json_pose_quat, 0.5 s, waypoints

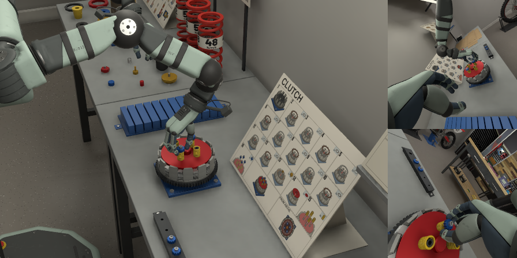R 472 -262 117, 0 0 -100, -97 -23 0, 22, tips 12 22 104, 20 56 106, 5 57 105, -9 34 55. L 458 30 252, -5 -26 -97, -51 84 -20, 29, tips 13 -18 105, 20 -60 105, 5 -60 106, -8 -34 55. Base. Camera 95 -1469 1054, 27 78 -57, 94 -33 -1
{"right": {"position": [0.472, -0.262, 0.117], "rotation": [0.000, -0.784, 0.620, 0.002], "gripper": 0.022, "thumb": [0.012, 0.022, 0.104], "index": [0.020, 0.056, 0.106], "middle": [0.005, 0.057, 0.105], "ring": [-0.009, 0.034, 0.055]}, "left": {"position": [0.458, 0.030, 0.252], "rotation": [0.058, 0.259, -0.957, 0.118], "gripper": 0.029, "thumb": [0.013, -0.018, 0.105], "index": [0.020, -0.060, 0.105], "middle": [0.005, -0.060, 0.106], "ring": [-0.008, -0.034, 0.055]}, "base": [0.000, 0.000, 0.000]}

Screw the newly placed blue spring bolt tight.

{"right": {"position": [0.473, -0.262, 0.118], "rotation": [-0.001, -0.838, 0.546, -0.002], "gripper": 0.001, "thumb": [0.014, 0.033, 0.102], "index": [0.019, 0.048, 0.103], "middle": [0.005, 0.049, 0.103], "ring": [-0.009, 0.034, 0.053]}, "left": {"position": [0.458, 0.030, 0.253]}}
